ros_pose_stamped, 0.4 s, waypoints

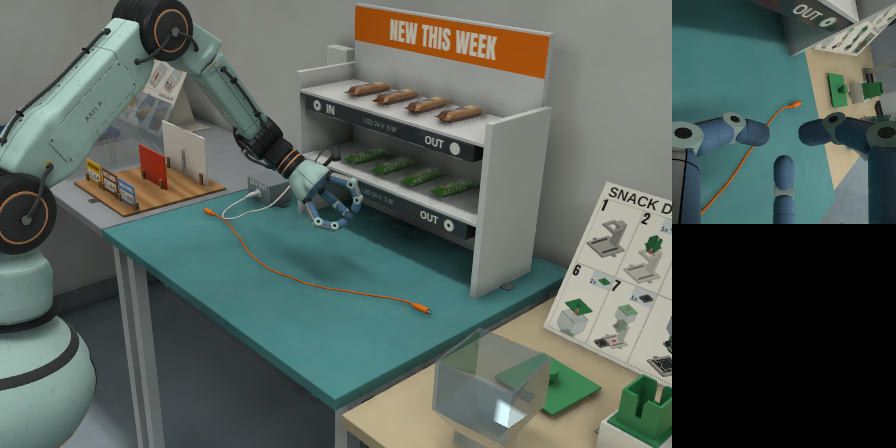R 594 -88 139, 36 -73 -58, -64 -65 41, 28, tips 0 -22 133, 19 11 133, -19 11 133. Base. Camera -321 -1084 726, 60 69 -41, 75 -66 1
pose: {position: {x: 0.5939, y: -0.0883, z: 0.1389}, orientation: {x: 0.851, y: -0.255, z: 0.315, w: 0.334}}
gripper: {position: 0.0276}
thumb: {thumb_x: 0.0000, thumb_y: -0.0217, thumb_z: 0.1328}
index: {index_x: 0.0193, index_y: 0.0107, index_z: 0.1327}
middle: {middle_x: -0.0187, middle_y: 0.0107, middle_z: 0.1330}
base: {forward: 0.0000, left: 0.0000, turn_left: 0.000}

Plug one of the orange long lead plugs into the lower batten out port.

pose: {position: {x: 0.6073, y: -0.2282, z: 0.0512}, orientation: {x: 0.835, y: -0.435, z: 0.180, w: 0.283}}
gripper: {position: 0.0274}
index: {index_x: 0.0194, index_y: 0.0107, index_z: 0.1327}
middle: {middle_x: -0.0186, middle_y: 0.0113, middle_z: 0.1329}
base: {forward: -0.0001, left: -0.0001, turn_left: 0.000}
